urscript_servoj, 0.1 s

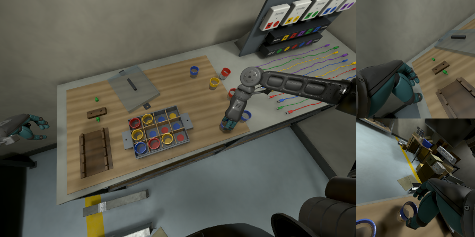R joints 97 73 -118 105 122 -79 -112, 370 -338 102, 1 0 -100, -70 72 -1, 61, tips 15 9 125, 24 84 125, 6 85 125, -10 40 66. L joints 64 81 -67 109 67 -56 32, 546 420 200, 0 0 -100, -100 1 0, 27, tips 15 -26 124, 23 -68 125, 6 -68 125, -10 -40 66. Torso joints 417. Base. Camera 216 -20 698, 38 -14 -91, -34 -94 0
servoj([1.6867, 1.2764, -2.0670, 1.8386, 2.1366, -1.3819, -1.9594]) # right
rq_move(93) # right
set_thumb([0.015, 0.009, 0.125]) # right
set_index([0.024, 0.084, 0.125]) # right
set_middle([0.006, 0.085, 0.125]) # right
set_ring([-0.010, 0.040, 0.066]) # right
servoj([1.1207, 1.4199, -1.1766, 1.8938, 1.1687, -0.9747, 0.5581]) # left
rq_move(183) # left
set_thumb([0.015, -0.026, 0.124]) # left
set_index([0.023, -0.068, 0.125]) # left
set_middle([0.006, -0.068, 0.125]) # left
set_ring([-0.010, -0.040, 0.066]) # left
set_torso([0.417])
set_base([0.000, 0.000, 0.0000])

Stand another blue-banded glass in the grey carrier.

servoj([1.6702, 1.2684, -2.0705, 1.8338, 2.1322, -1.3630, -1.9649]) # right
rq_move(99) # right
set_thumb([0.015, 0.011, 0.125]) # right
set_middle([0.006, 0.083, 0.125]) # right
rq_move(182) # left
set_thumb([0.015, -0.025, 0.124]) # left
